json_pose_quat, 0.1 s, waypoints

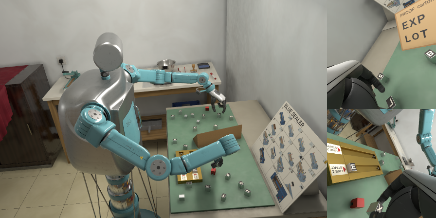R 527 -86 86, 17 21 -96, -57 82 8, 7, tips 15 31 124, 15 63 125, 7 45 63. L 553 429 58, 0 0 -100, -94 34 1, 23, tips 15 -21 124, 16 -73 125, 6 -43 75. Base. Camera 498 -1062 912, -17 86 -48, 99 14 -10
{"right": {"position": [0.527, -0.086, 0.086], "rotation": [0.115, -0.294, 0.946, 0.076], "gripper": 0.007, "thumb": [0.015, 0.031, 0.124], "index": [0.015, 0.063, 0.125], "middle": [0.007, 0.045, 0.063]}, "left": {"position": [0.553, 0.429, 0.058], "rotation": [0.001, 0.572, -0.820, -0.002], "gripper": 0.023, "thumb": [0.015, -0.021, 0.124], "index": [0.016, -0.073, 0.125], "middle": [0.006, -0.043, 0.075]}, "base": [0.000, 0.000, 0.000]}

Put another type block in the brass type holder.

{"right": {"position": [0.472, -0.078, 0.087], "rotation": [0.076, -0.561, 0.815, 0.121], "gripper": 0.000, "thumb": [0.016, 0.048, 0.118], "index": [0.018, 0.047, 0.119]}, "left": {"thumb": [0.015, -0.020, 0.125], "index": [0.015, -0.073, 0.126], "middle": [0.006, -0.043, 0.074]}, "base": [0.000, -0.001, 0.001]}
